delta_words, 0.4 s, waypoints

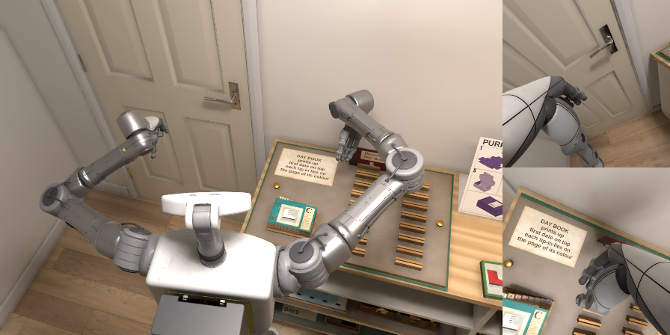R 242 1309 1091, -39 71 -58, 37 70 61, 16, tips 16 34 134, 25 67 135, 6 67 136, -11 68 131. L -412 1233 1128, 0 100 0, -15 0 -99, 104, tips 9 10 133, 25 -112 135, 7 -113 135, -11 -113 131. Base. Camera 1523, -5 78 63, 100 6 0

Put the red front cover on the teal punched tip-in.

R right 130 down 6 away 64 tipaway 25 ccw 4 tipright 3 open 1t500500500i500500500m500500500r500500500 L right 1 tipaway 0 B500500500
